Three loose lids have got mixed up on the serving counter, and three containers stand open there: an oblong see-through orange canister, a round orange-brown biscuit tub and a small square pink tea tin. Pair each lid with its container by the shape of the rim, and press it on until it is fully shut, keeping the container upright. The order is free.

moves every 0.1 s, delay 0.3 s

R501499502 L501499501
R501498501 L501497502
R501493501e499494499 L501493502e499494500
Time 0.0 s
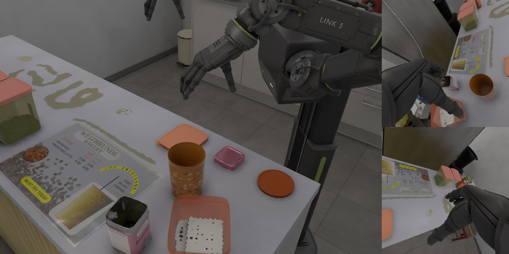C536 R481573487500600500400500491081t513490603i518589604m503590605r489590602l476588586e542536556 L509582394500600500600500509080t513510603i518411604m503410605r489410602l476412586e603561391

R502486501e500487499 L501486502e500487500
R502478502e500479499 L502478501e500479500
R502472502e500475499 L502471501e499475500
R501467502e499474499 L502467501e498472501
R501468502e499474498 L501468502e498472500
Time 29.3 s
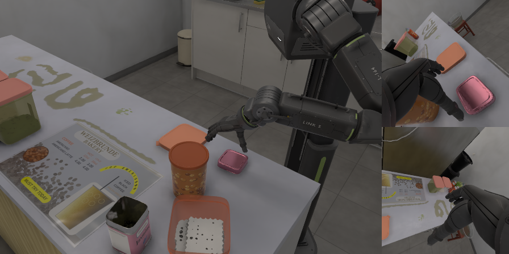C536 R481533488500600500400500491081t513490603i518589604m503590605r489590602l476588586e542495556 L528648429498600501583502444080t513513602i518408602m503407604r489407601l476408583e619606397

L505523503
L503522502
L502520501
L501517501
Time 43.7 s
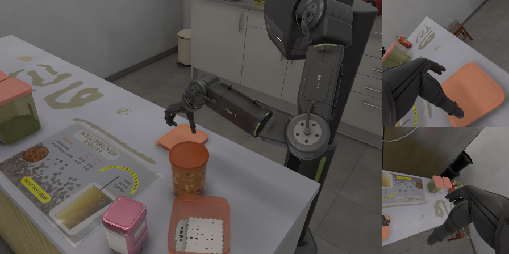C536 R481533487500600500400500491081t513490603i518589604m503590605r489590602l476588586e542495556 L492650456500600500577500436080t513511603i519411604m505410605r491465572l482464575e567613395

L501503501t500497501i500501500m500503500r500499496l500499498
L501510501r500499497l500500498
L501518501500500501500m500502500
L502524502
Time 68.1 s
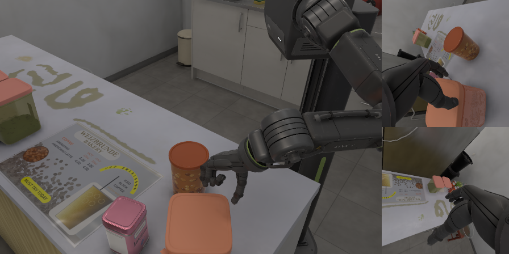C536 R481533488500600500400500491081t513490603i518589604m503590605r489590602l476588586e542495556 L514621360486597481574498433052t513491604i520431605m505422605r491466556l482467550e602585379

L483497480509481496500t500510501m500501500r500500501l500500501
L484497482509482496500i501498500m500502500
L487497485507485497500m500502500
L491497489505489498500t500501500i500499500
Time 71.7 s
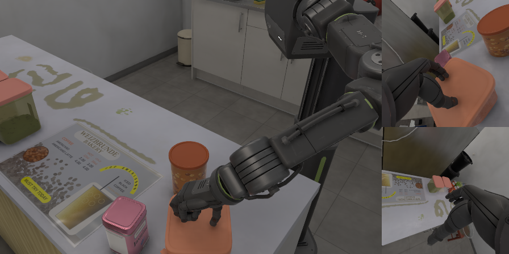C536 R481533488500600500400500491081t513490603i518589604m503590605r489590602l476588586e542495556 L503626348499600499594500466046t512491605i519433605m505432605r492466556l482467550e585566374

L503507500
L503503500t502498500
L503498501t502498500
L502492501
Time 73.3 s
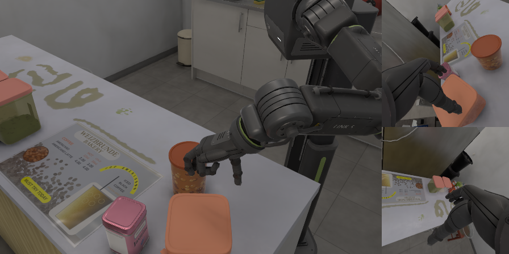C536 R481533487500600500400500491081t513490603i518589604m503590605r489590602l476588586e542495556 L513606361500600499594500466076t513505605i520416605m506416605r492466556l482467550e601580378

hold
hold
hold
hold
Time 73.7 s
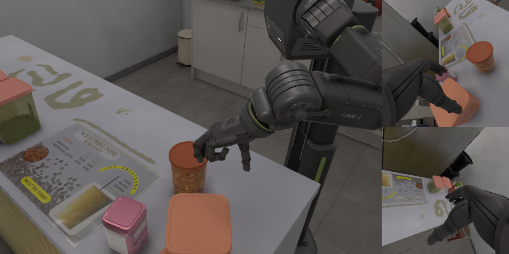C536 R481533487500600500400500491081t513490603i518589604m503590605r489590602l476588586e542495556 L515604364500600499594500466076t513505605i520416605m506416605r492466556l482467550e603581378

hold
hold
hold
hold
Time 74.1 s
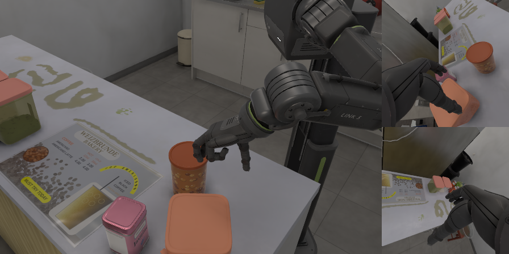C536 R481533487500600500400500491081t513490603i518589604m503590605r489590602l476588586e542495556 L515604364500600500594500466076t513505605i520416605m506416605r492466556l482467550e603581378

hold
hold
hold
hold
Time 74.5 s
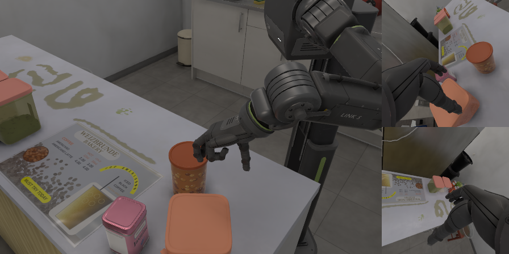C536 R481533487500600500400500491081t513490603i518589604m503590605r489590602l476588586e542495556 L515604364500600500594500466076t513505605i520416605m506416605r492466556l482467550e603581378

hold
hold
hold
hold
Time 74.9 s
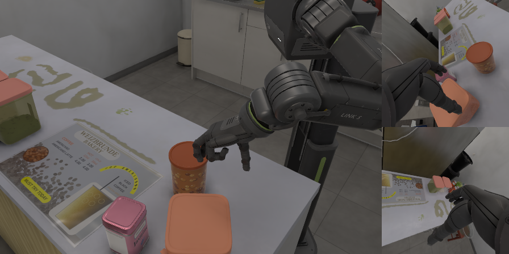C536 R481533487500600500400500491081t513490603i518589604m503590605r489590602l476588586e542495556 L515604364500600500594500466076t513505605i520416605m506416605r492466556l482467550e603581378

hold
hold
hold
hold
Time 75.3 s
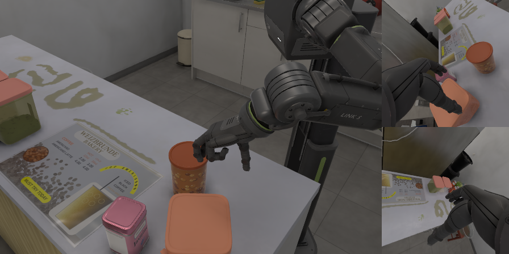C536 R481533487500600500400500491081t513490603i518589604m503590605r489590602l476588586e542495556 L515604364500600500594500466076t513505605i520416605m506416605r492466556l482467550e603581378

done
